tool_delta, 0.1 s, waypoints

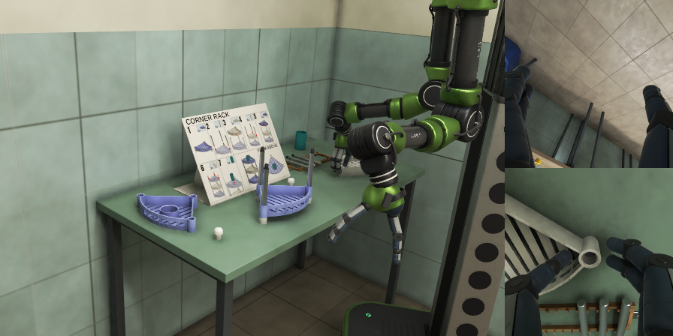R 382 622 1792, 0 100 0, -63 0 -78, 40, tips 0 -29 146, 12 28 147, -12 28 147. L 277 512 949, -27 94 -19, 96 25 -13, 126, tips 0 75 145, 12 -74 147, -12 -74 147. Base. Camera 660, 2 34 94, 100 -5 0

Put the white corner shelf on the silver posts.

R500500504500500501501t500500500i500500500m500500500 L500500500500500500500 B500500500
